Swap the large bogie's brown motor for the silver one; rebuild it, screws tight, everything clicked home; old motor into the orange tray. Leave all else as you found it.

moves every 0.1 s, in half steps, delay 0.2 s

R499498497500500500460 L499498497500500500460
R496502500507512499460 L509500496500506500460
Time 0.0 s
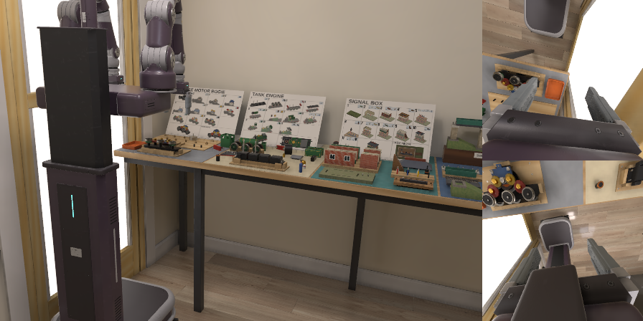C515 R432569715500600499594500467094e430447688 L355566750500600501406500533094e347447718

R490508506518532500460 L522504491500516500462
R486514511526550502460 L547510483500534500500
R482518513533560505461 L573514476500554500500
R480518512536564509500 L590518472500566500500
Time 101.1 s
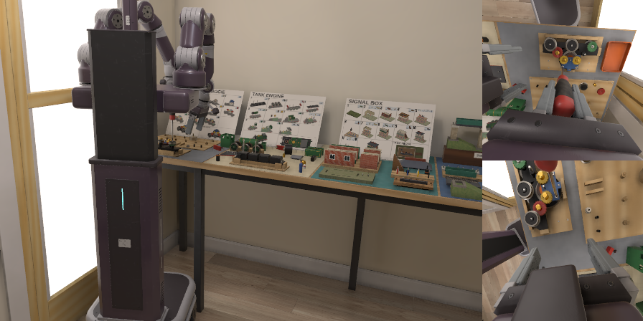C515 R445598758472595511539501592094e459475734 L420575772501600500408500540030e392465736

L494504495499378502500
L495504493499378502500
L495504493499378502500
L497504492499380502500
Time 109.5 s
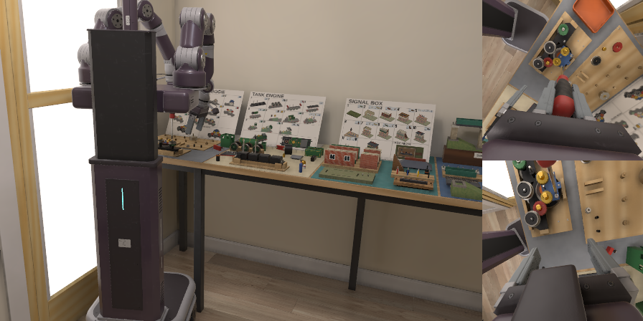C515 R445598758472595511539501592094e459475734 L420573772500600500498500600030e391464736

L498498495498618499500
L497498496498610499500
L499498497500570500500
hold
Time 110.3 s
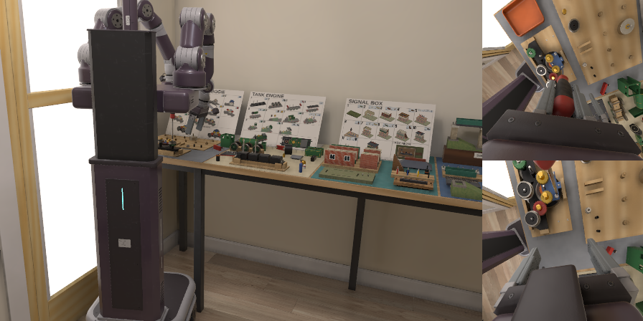C515 R445598758472595511539501592094e459475734 L420573771501600500587499550030e392464735

hold
L500498496
L499500493
L498508495
L497514496500492500500
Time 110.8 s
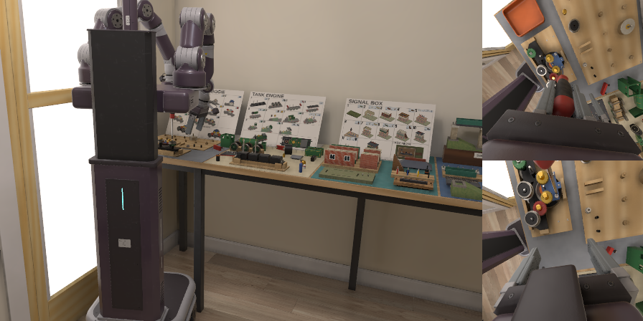C515 R445598758472595511539501592094e459475734 L420573771500600500587500550030e392464735

L498510499500452500500
L496504503500410500500
L496504503500388500500
L496504503501382503500
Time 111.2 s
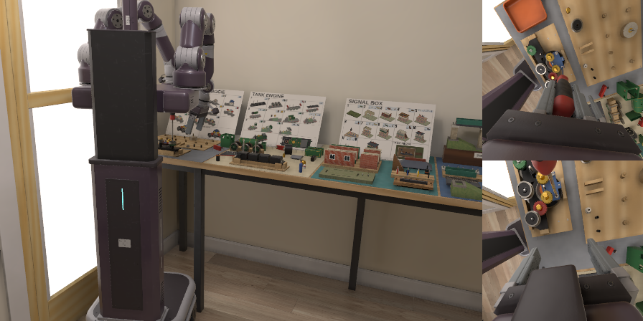C515 R445597758472595511539501592094e459475734 L420575771501600500579499561030e392464736

L496504503501380503500
L495504502501380503500
L493504501501380503500
L493504501501382503500
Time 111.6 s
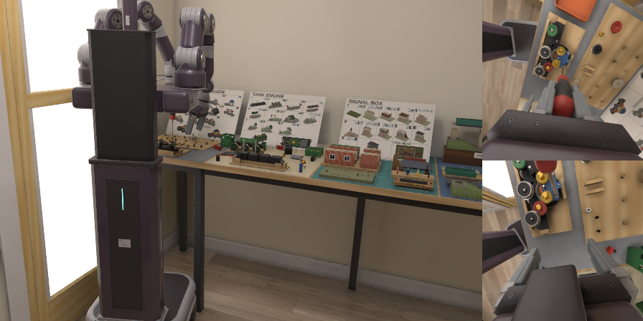C515 R445598758472595511539501592094e459475734 L420575772501600500507500600030e392465736

L492504498501382503500
L492504498503382504500
L492504498500380504500
L492504498500380504500
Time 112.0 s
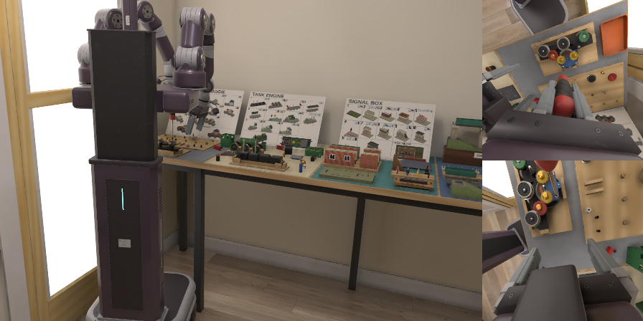C515 R445598758472595511539501592094e459475734 L420575772501600500429501570030e391465737

L491504496500380504500
L492504494501382503500
L495504493501382503500
L495504493499380502500
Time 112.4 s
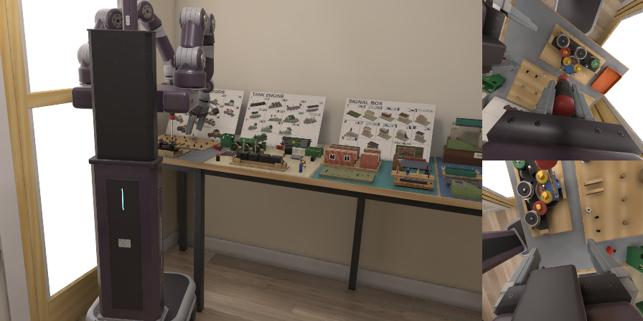C515 R445598758472595511539501592094e459475734 L419575772501600500400501491030e391465736

L496504494499380502500
L496504494499380502500
L498504495499382502500
L498504495499382502500
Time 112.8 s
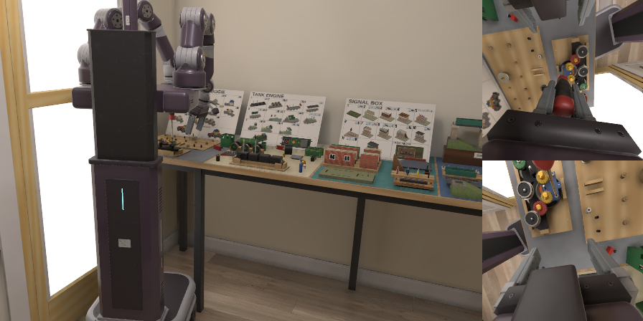C515 R445598758472595511539501592094e459475734 L419575772500600500442500418030e391464736

L498504495499380502500
L498502495500386500500
L498496495500420500500
L499490497500456500500
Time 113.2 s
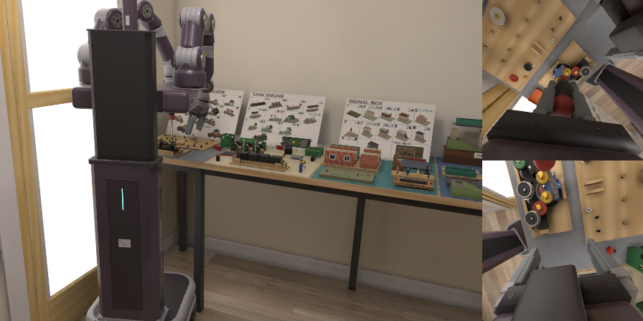C515 R445598758472595511539501592094e459475734 L419575771500600500525500403030e391464736

L499484497499480502500
L499484497502498501500
L499490497500544500500
L496496498500592500500
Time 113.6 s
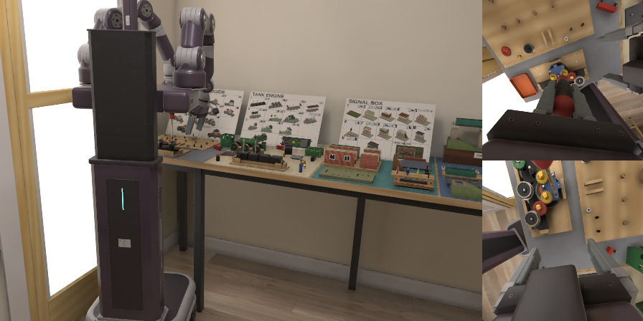C515 R445598758472595511539501592094e459475734 L419573771500600499561499421030e391463735

L492498503498616499500
L489498504498620499500
L488498505499620497500
L488498505499618497500
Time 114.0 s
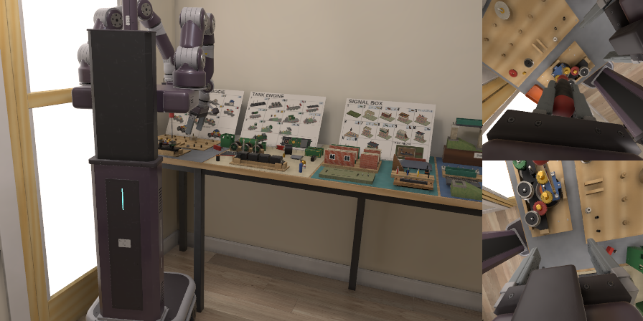C515 R445597758472595511539501592094e459475734 L418572771500600500511500401030e391463735

L489498504500620500500
L489498504500620500500
L491500504500620500500
L491498504498620499500
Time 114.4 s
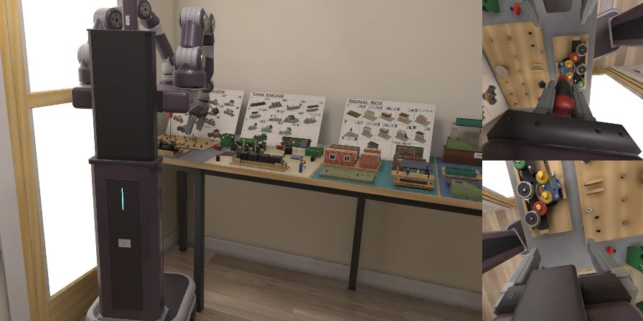C515 R445597758472595511539501592094e459475734 L416572773500600500431500428030e389463736

L492498503498622499500
L492498503500620500500
L492498503500620500500
L492498503498620499500
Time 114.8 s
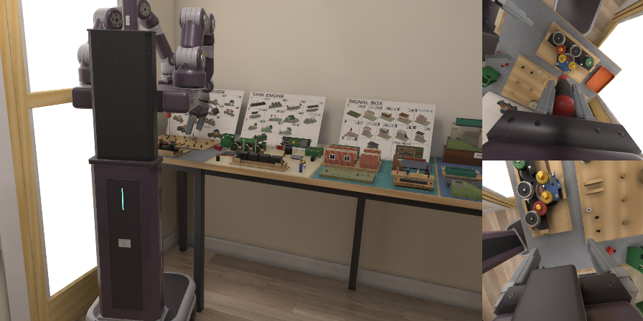C515 R445598758472595511539501592094e459475734 L415573774500600500400500508030e389463737

L490498502498620499500
L491500500501620498500
L491498500501622498500
L491498500500622500500
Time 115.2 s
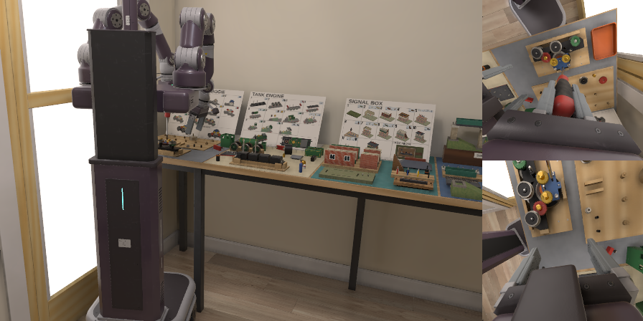C515 R445598758472595511539501592094e459475734 L413573775500600500442500582030e388463737

L491498500500620500500
L491498500500620500500
L491498500498620499500
L489498499498622499500
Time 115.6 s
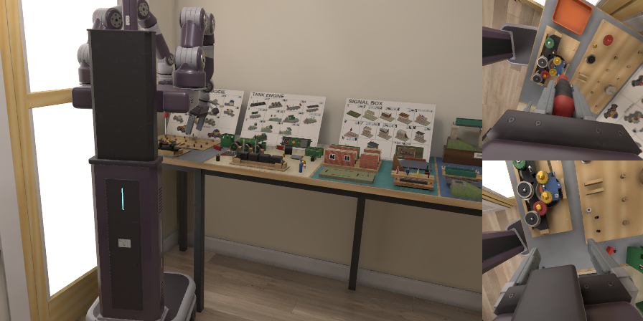C515 R445597758472595511539501592094e459475734 L412573775500600500527500596030e387462737

L487498498499622497500
L487498498501620498500
L488498501501620498500
L488498501500612500500
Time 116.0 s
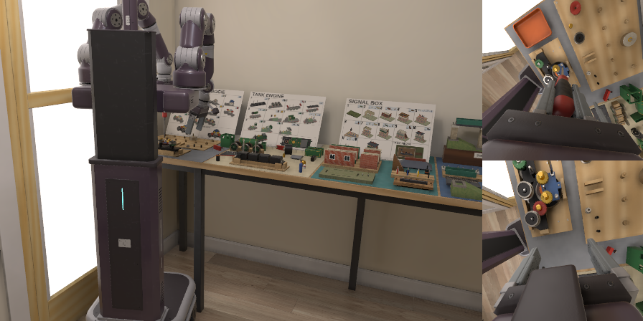C515 R445598758472595511539501592094e459475734 L410573775500600500592500540030e386462738

L491498500500572500500
hold
hold
L499498497500500500500
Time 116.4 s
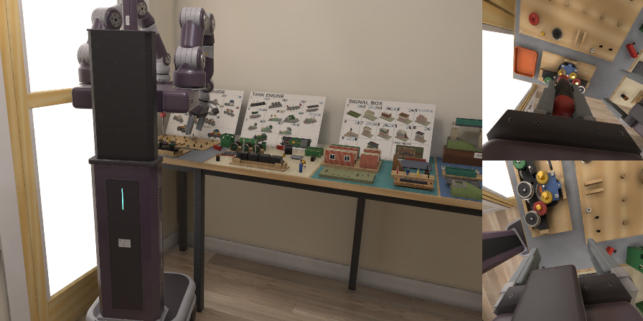C515 R445598758472595511539501592094e459475734 L408573776500600500595500468030e385462738

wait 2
L501506498500494500500
L502512496500486500500
L502516496
L501514498501488498500
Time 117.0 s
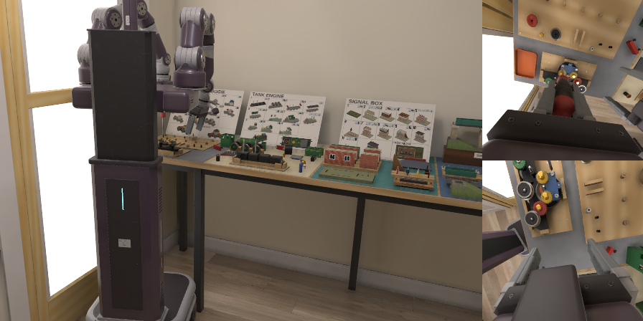C515 R445597758472595511539501592094e459475734 L408573776500600500594500467030e385462738

L500510500501450498500
L502506501500406500500
L502504501500384500500
L502504501502378501500
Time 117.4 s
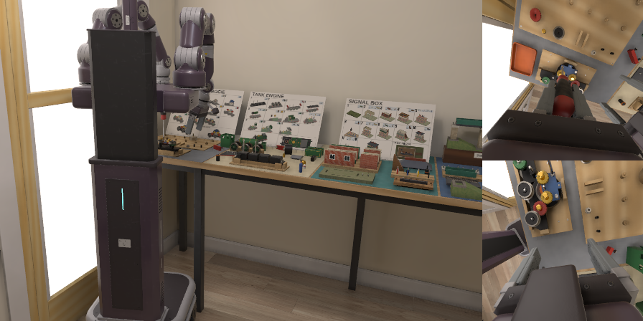C515 R445597758472595511539501592094e459475734 L408576776500600500599500486030e386464739

L501504503502378501500
L499504502502378501500
L497504501503378499500
L497504501504378502500
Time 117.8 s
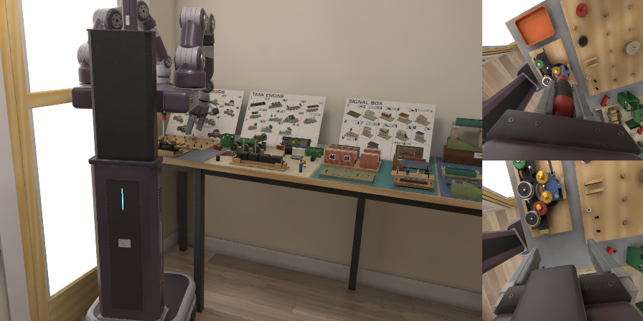C515 R445598758472595511539501592094e459475734 L409576776500600499575501566030e386464740

L496504503502378501500
L496504503502378501500
L496504500502378501500
L496504500502380501500
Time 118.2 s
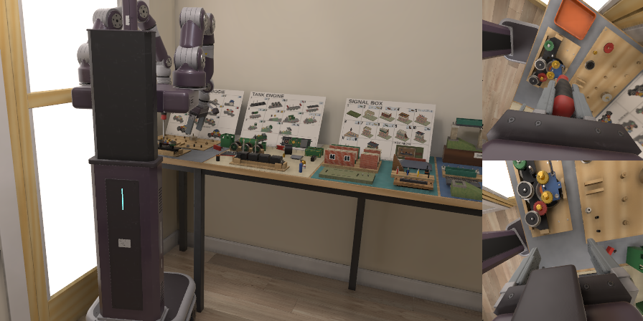C515 R445598758472595511539501592094e459475734 L409576777500600500496500600030e386464740

L494504499502380501500
L495504497502378501500
L495504497501378503500
L497504496501378503500
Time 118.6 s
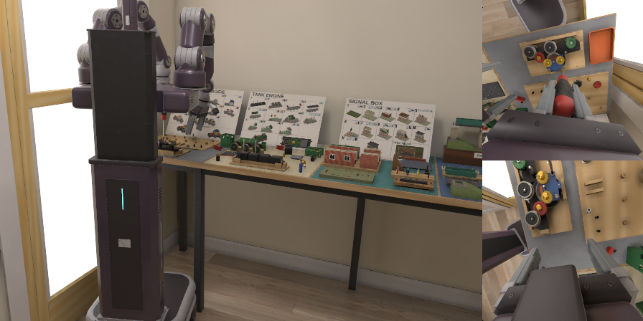C515 R445598758472595511539501592094e459475734 L408576777500600500421500561030e386464740

L496504496502378501500
L496504496502378501500
L496504496500378500500
L498504495500378500500
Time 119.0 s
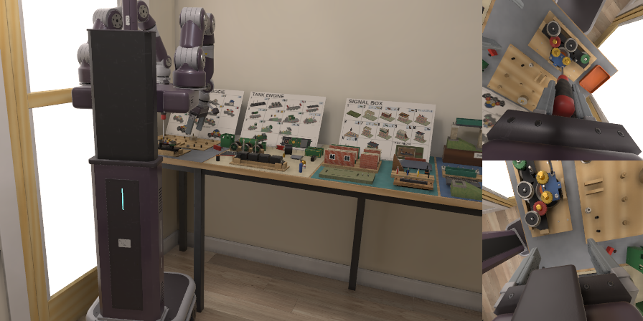C515 R445598758472595511539501592094e459475734 L408576777499600500403499477030e386464740

L498504495500378500500
L498504495500378500500
L500504496501378498500
L500504496502378501500
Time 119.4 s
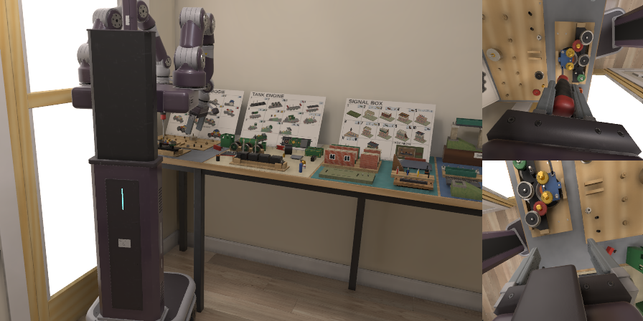C515 R445597758472595511539501592094e459475734 L408576777499600500457499410030e386464740

L502504496502378501500
L502502496501388498500
L499496497501438498500
L499488497501498498500
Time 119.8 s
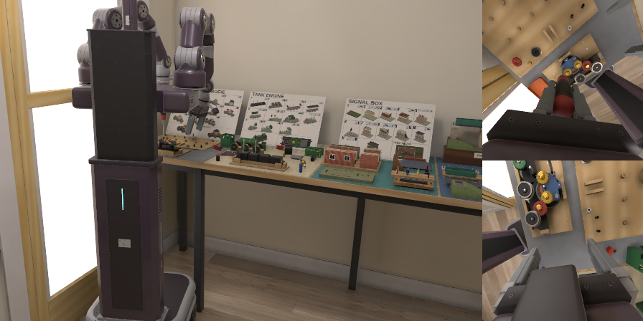C515 R445597758472595511539501592094e459475734 L408576776499600499543500410030e386464740

L500486500501556498500
L498490499501596498500
L496496498498614499500
L496498498498616499500
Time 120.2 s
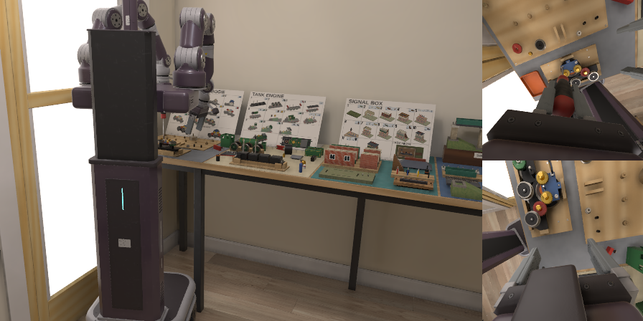C515 R445598758472595511539501592094e459475734 L408574776500600500551500414030e385463739

L497498501500616500500
L499498502501618498500
L500498500498618499500
L498498499498618499500
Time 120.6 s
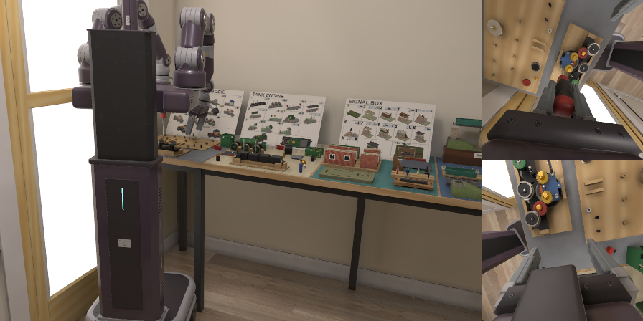C515 R445597758472595511539501592094e459475734 L408574776500600500470500405030e385463739

L500498500500618500500
L500498500501618498500
L500498500498618499500
L500498500498618499500
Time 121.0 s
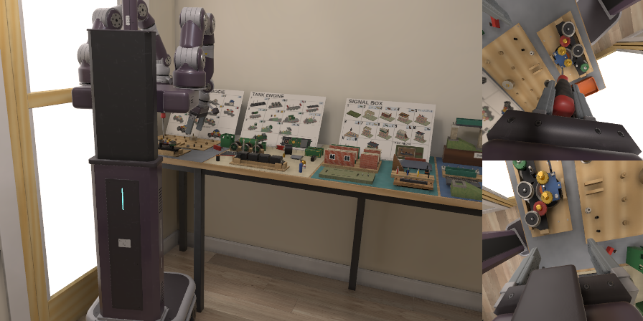C515 R445597758472595511539501592094e459475734 L408574777499600500408499461030e385463739

L501500498500618500500
L501500498501618498500
L501498498501618498500
L501496498500618500500
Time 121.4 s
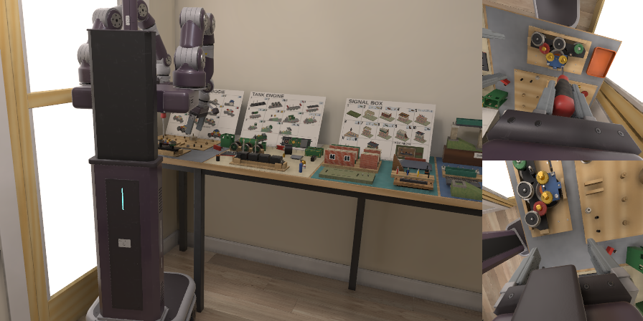C515 R445598758472595511539501592094e459475734 L408574777500600500411500545030e385463739

L500498496500618500500
L500498496498618499500
L500498496498618499500
L500498496500618500500
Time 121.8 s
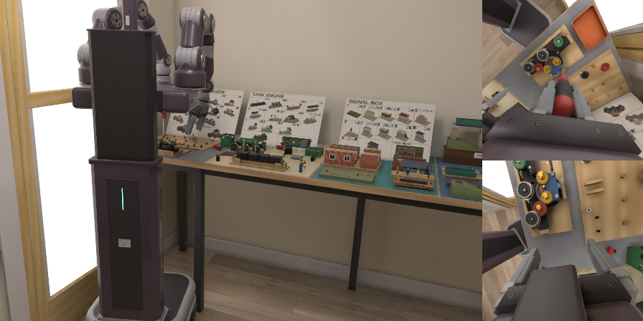C515 R445597758472595511539501592094e459475734 L409574777500600500476500597030e385463739

L500498496501618498500
L497498496501610498500
L497498496500570500500
L497498496500526500500
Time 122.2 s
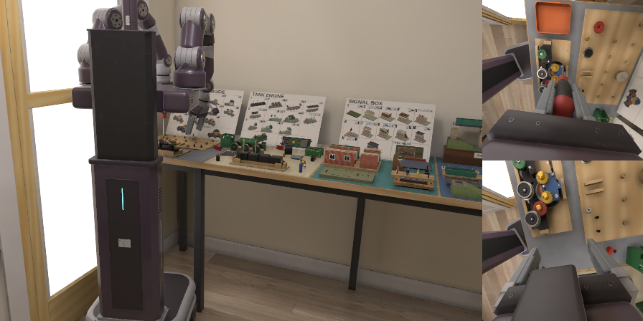C515 R445598758472595511539501592094e459475734 L409574776500600500559500581030e386463739

hold
hold
L499498497500500500500
L500502496
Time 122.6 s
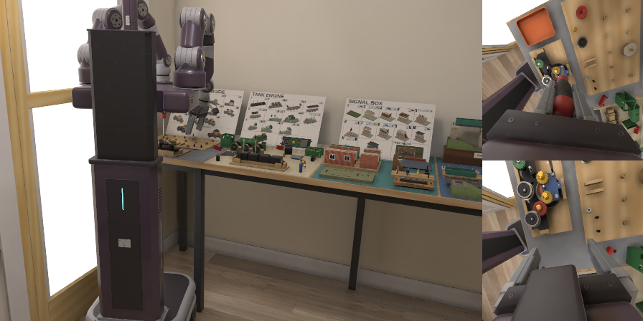C515 R445598758472595511539501592094e459475734 L409574776500600500581500559030e385463739

L500508496
L499512497500494500500
L498508499500452500500
L497504501500406500500
L496504503502384501500
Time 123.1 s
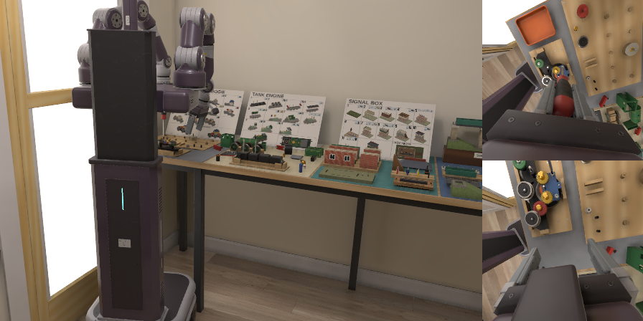C515 R445597758472595511539501592094e459475734 L409576776500600500580500560030e386464739

L496504503502380501500
L496504503502378501500
L495504502502378501500
L495504502501378503500
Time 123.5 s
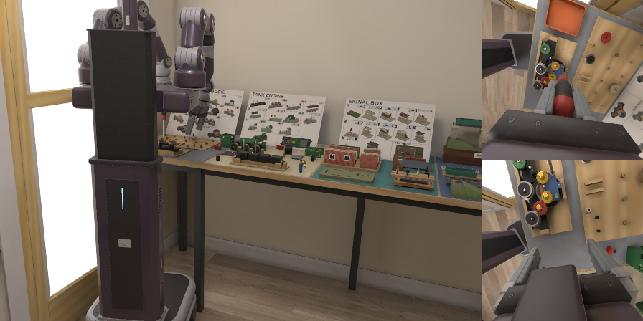C515 R445598758472595511539501592094e459475734 L409576776501600500517500599030e386464740

L494504499501378503500
L494504499501378503500
L495504497501380503500
L495504497501378503500
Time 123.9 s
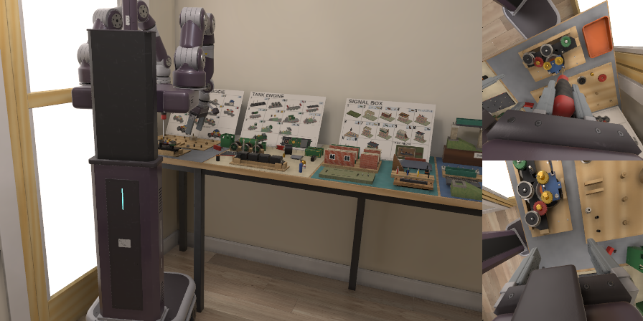C515 R445598758472595511539501592094e459475734 L408576777500600500434500575030e386464740

L495504497501378503500
L494504495500378500500
L496504496500380500500
L496504496499378502500
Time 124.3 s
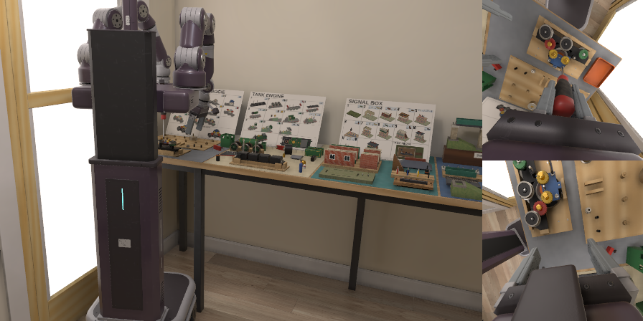C515 R445598758472595511539501592094e459475734 L408576777500600500400500497030e386464740

L498504495499378502500
L498504495502378501500
L498504495502378501500
L498504495500378500500
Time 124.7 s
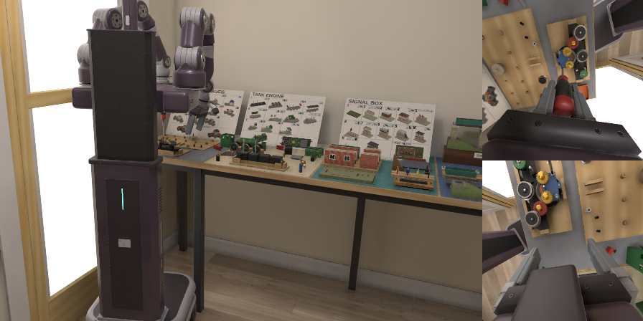C515 R445598758472595511539501592094e459475734 L408576777500600500438500421030e385464740

L500504496500378500500
L500504496500380500500
L500502496500388500500
L499494497
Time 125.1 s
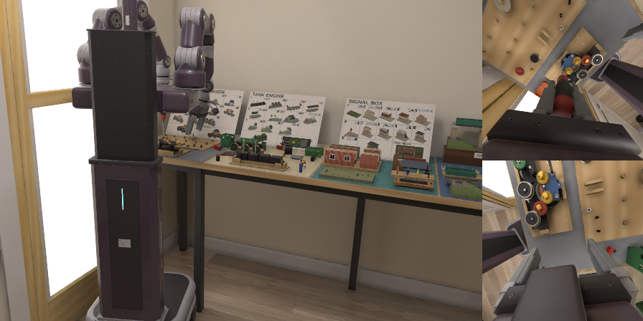C515 R445597758472595511539501592094e459475734 L408576776499600499522500402030e386464739

L499488497501496498500
L498486499501556498500
L496492498500596500500
L498496499500614500500
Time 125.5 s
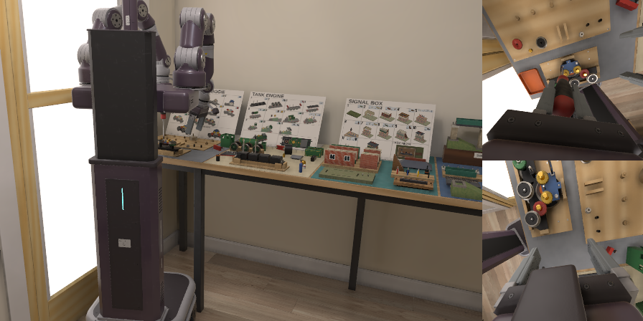C515 R445598758472595511539501592094e459475734 L408575776500600499562499422030e385463739

L498498499498616499500
L497498501498618499500
L497498501499618497500
L500498500501618498500
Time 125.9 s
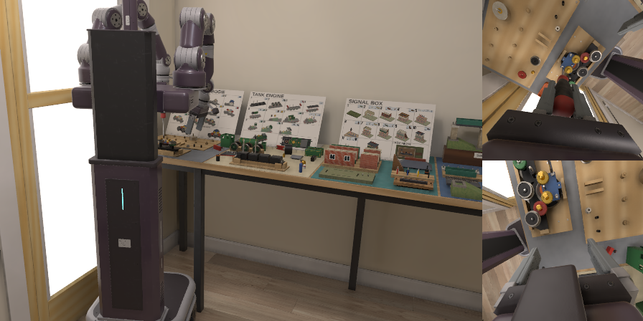C515 R445597758472595511539501592094e459475734 L408574776500600499491499400030e385463739

L500498500501618498500
L500498500500618500500
L500498500498618499500
L500498500498618499500
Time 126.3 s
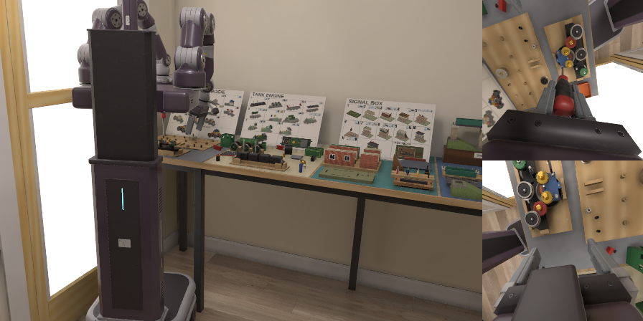C515 R445597758472595511539501592094e459475734 L408574777500600500418500443030e385463739

L500498500500618500500
L501498498500618500500
L500498496500618500500
L499498497501618498500
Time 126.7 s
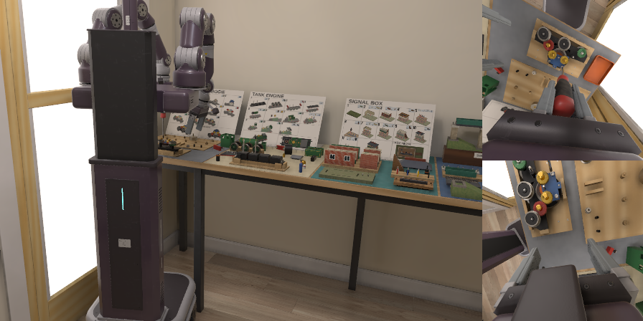C515 R445598758472595511539501592094e459475734 L408574777500600500403500525030e385463739

L499498497498618499500
L499498497498618499500
L502498496500618500500
L500498496501618498500
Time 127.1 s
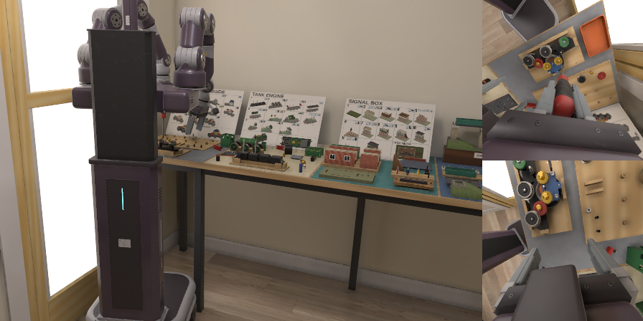C515 R445597758472595511539501592094e459475734 L408574777500600500456500590030e385463739

L500498496501618498500
L497498496500618500500
L497498496500610500500
L499498497498570499500
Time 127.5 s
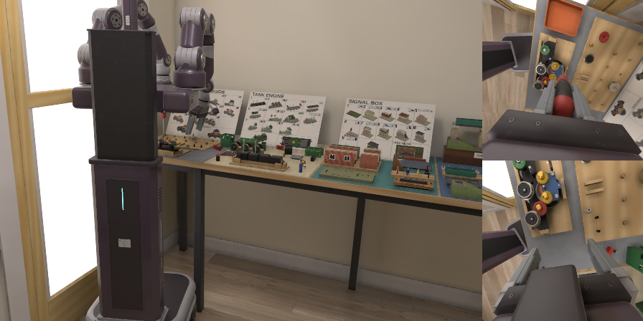C515 R445598758472595511539501592094e459475734 L409574776500600500540500591030e385463739

hold
L498498499500504500500
hold
L499500497
